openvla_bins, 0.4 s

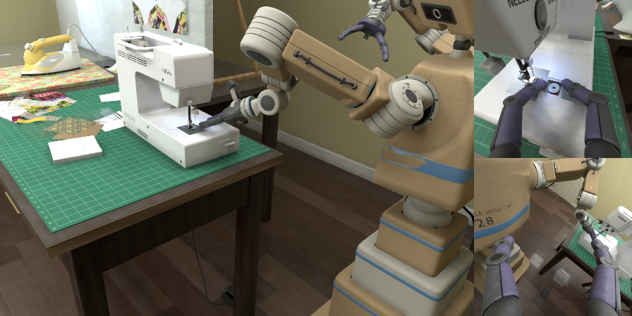R 384 -337 1163, -42 72 -55, -89 -45 8, 126, tips 0 -74 146, 0 74 147. L -88 -104 1117, -77 18 61, 52 -37 77, 22, tips 0 22 146, 0 -17 146. Camera 494, 3 -90 -44

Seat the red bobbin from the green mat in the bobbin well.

128 128 128 128 128 128 255 128 128 128 128 128 128 128 126 127 128 128 128 59 128 128 128 128 126 128
